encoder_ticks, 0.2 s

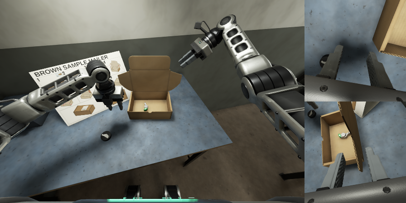R joints 75 18 -30 38 82 -103 -73, 600 -152 262, -5 71 -71, 100 1 -6, 36. L joints 55 41 -60 107 65 -100 57, 430 181 119, 4 0 -100, 3 -100 0, 42. Torso joints 448. Base. Head 0 49. Camera 118 0 518, 66 0 -75, 0 -100 0
2896,2250,1709,2482,2976,881,1213,36,2677,2520,1366,3264,2788,905,2701,42,448,0,0,2048,2047,2601

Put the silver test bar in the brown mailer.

2895,2250,1709,2483,2976,881,1212,36,2640,2638,1385,3336,2822,937,2676,42,449,0,0,2048,2049,2601
